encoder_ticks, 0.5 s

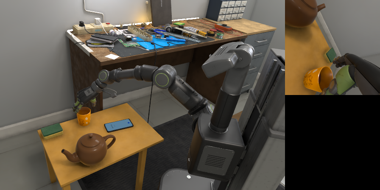R joints 129 13 -4 59 30 -39 -88, 668 -225 113, 25 -23 -94, 68 74 0, 83, tips 16 -2 113, 26 100 110, 7 102 114, -12 46 64, -26 44 58. Torso joints 277. Camera 249 676 824, 11 -84 -53, -98 -18 8
3513,2201,2004,2721,2394,1609,1051,83,16,-2,113,26,100,110,7,102,114,-12,46,64,-26,44,58,277

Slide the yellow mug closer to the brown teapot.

3435,2222,2032,2672,2398,1633,1023,83,16,-2,113,26,100,110,7,102,114,-12,46,64,-26,44,58,277
